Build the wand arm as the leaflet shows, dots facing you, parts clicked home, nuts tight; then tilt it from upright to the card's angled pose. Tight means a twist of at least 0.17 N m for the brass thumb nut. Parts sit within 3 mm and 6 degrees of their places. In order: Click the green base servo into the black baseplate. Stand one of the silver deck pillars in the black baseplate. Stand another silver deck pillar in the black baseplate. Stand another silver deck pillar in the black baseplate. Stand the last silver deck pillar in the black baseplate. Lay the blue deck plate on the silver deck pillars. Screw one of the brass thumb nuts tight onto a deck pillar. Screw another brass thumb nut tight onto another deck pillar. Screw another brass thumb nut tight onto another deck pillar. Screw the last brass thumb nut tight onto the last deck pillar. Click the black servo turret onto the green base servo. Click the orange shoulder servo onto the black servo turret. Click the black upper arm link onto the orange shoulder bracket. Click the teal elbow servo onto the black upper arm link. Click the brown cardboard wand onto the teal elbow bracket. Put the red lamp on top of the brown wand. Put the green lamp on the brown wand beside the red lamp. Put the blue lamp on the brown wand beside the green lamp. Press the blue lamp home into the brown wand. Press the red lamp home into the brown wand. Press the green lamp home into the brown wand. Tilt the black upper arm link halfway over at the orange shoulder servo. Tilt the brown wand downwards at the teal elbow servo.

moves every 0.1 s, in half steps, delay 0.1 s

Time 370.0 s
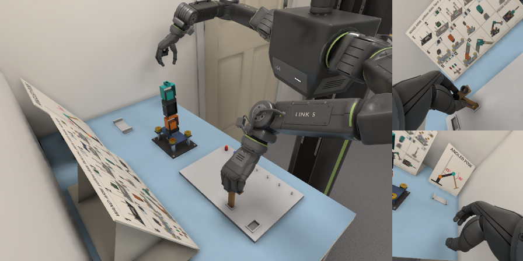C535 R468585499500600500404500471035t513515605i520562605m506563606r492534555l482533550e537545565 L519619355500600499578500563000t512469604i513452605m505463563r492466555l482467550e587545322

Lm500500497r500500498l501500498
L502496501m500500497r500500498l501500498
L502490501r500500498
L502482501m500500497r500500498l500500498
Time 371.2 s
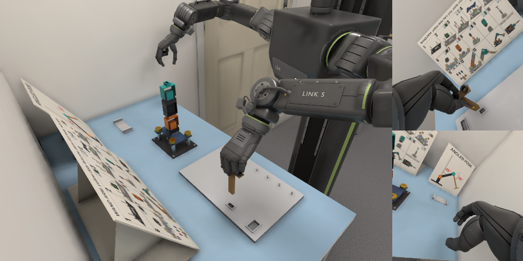C535 R468585499500600500404500471035t513515605i520562605m506563606r492534555l482533550e537545565 L518603357500600500578500563000t513468604i513453605m505463554r492466548l482466543e590539322

L453394585e423380561
L447402593r500499499l500499499e420362586
L443408598e425362604
L442414602e432380610
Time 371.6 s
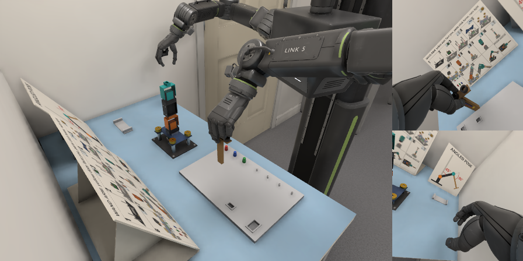C535 R467585499500600500404500471035t513515605i520562605m506563606r492534555l482533550e537545565 L511586369500600499578500563000t513468604i513453605m505462553r491465548l482466543e579522330

L441418606e439396616
L439422607e443418615
L438426609e449426623
L438430611e451446617
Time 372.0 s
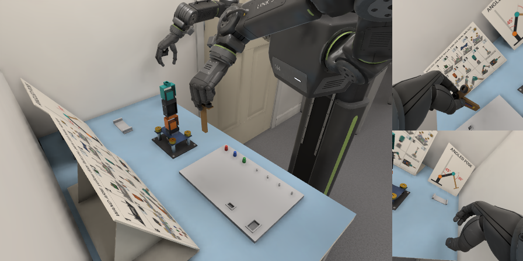C535 R467585499500600500404500471035t513515605i520562605m506563606r492534555l482533550e537545565 L501573386500600499578500563000t513468604i513453605m505462553r492465547l482465543e568504349

L437434613e455454622
L435436615e456468621
L435438615e454482618
L435442615e450498611
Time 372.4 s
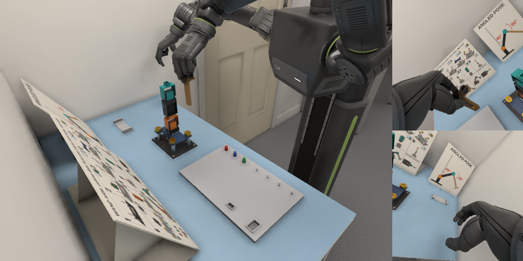C535 R467585499500600500404500471035t513515605i520562605m506563606r492534555l482533550e537545565 L490562404501600499578500563000t513468604i513453605m505462553r492465547l482465543e561495369

L434448617
L439460607e442532590
L450474590e443542569
L466492561e455540543
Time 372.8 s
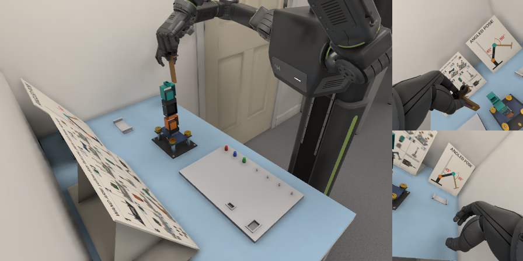C535 R467585499500600500404500471035t513515605i520562605m506563606r492534555l482533550e537545565 L479553423501600499578500563000t513468604i513453605m505462553r492465547l482465543e552496387

L481508530501500502500e470532519
L493516510e481522503
L500518500
L502514499501500502500
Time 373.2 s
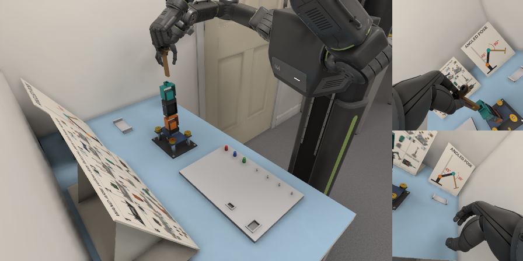C535 R467585499500600500404500471035t513515605i520562605m506563606r492534555l482533550e537545565 L474553431500600499578500563000t513468604i514453605m505462553r492465547l482465543e546501392

hold
hold
hold
hold
